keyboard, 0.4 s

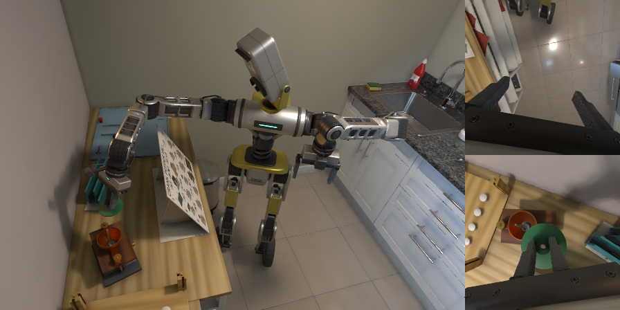R -352 817 648, -24 93 -29, -76 0 65, 23. L 335 703 718, 0 100 0, 99 0 -15, 110. Base. Camera 1047, 5 66 75, 100 -8 0

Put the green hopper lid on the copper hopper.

R> d1 r2 s22 e5 x22
